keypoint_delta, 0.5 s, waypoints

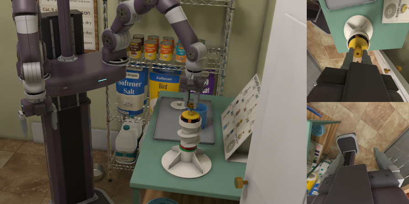R -386 695 1120, 0 100 0, -84 0 -55, 94. L 174 675 1307, 0 100 0, 90 0 -43, 28. Base. Camera 968, 1 46 89, 100 -3 0

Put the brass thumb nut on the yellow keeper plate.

R500500500500500500500500500 L500507496477499512525499489 B500500500
